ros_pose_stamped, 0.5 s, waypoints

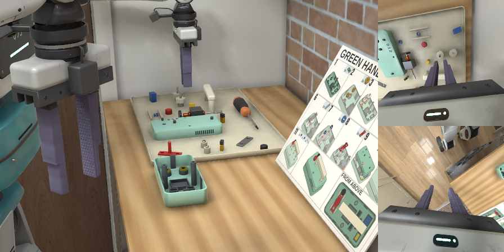R 323 -330 237, 0 0 -100, 52 85 0, 49. L 404 621 79, 0 0 -100, -25 97 0, 17. Base. Camera 529 -1031 574, -7 93 -36, 100 6 -3
right_pose: {position: {x: 0.3227, y: -0.3304, z: 0.2365}, orientation: {x: -0.272, y: -0.962, z: 0.001, w: 0.000}}
right_gripper: {position: 0.0489}
left_pose: {position: {x: 0.4038, y: 0.6209, z: 0.0786}, orientation: {x: 0.126, y: -0.992, z: -0.001, w: 0.000}}
left_gripper: {position: 0.0167}
base: {forward: 0.0000, left: 0.0000, turn_left: 0.000}

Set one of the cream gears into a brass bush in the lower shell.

right_pose: {position: {x: 0.3228, y: -0.3304, z: 0.2365}, orientation: {x: -0.272, y: -0.962, z: 0.001, w: 0.000}}
left_pose: {position: {x: 0.3858, y: 0.6145, z: 0.0564}, orientation: {x: 0.125, y: -0.992, z: -0.001, w: 0.001}}
